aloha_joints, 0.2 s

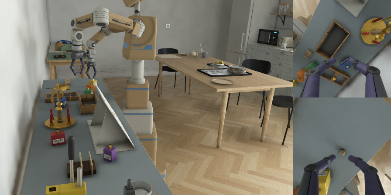R joints 82 33 -127 70 -48 7 -95, 423 -362 58, 0 0 -100, -70 -72 0, 32, tips 0 -25 146, 0 24 147. L joints 113 46 -122 98 -73 13 13, 400 365 262, 0 0 -100, 61 79 0, 32, tips 0 25 146, 0 -24 147. Torso joints 612. Base. Camera 63 2071 653, -6 -95 -31, -100 6 3
[1.980, 0.802, -2.132, 1.717, -1.267, 0.233, 0.220, 0.25, 0.000, 0.025, 0.146, 0.000, -0.024, 0.147, 1.432, 0.583, -2.211, 1.214, -0.844, 0.115, -1.654, 0.25, 0.000, -0.025, 0.146, 0.000, 0.024, 0.147, 0.612, 0.000, 0.000, 0.000]

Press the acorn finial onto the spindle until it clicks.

[1.980, 0.802, -2.132, 1.716, -1.267, 0.233, 0.220, 0.25, 0.000, 0.025, 0.146, 0.000, -0.024, 0.147, 1.383, 0.555, -2.217, 1.147, -0.810, 0.126, -1.671, 0.25, 0.000, -0.024, 0.146, 0.000, 0.024, 0.147, 0.612, 0.000, 0.000, 0.000]
